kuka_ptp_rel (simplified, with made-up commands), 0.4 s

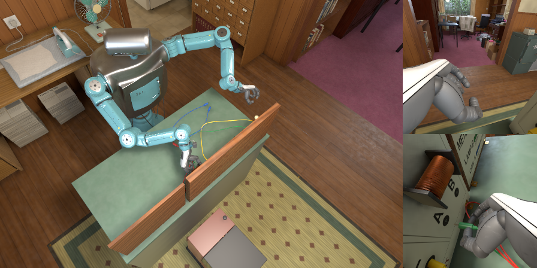R joints 73 5 -49 73 13 -98 154, 705 -82 103, 68 36 -64, 0 -87 -50, 1, tips 17 34 106, 19 56 108, 7 45 63. L joints 125 58 -125 106 -139 83 -15, 625 442 160, 70 6 -71, 7 -100 -1, 14, tips 17 -26 107, 17 -68 108, 6 -43 75. Torso joints 202. Base. Camera 1050 -445 1294, -35 37 -86, 68 74 4

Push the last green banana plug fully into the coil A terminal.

R: PTP_REL {A1 0.73, A2 -1.89, A3 -0.68, A4 -5.58, A5 -3.86, A6 4.45, A7 3.15}
R: GRIP(0.0)
L: GRIP(14.8)
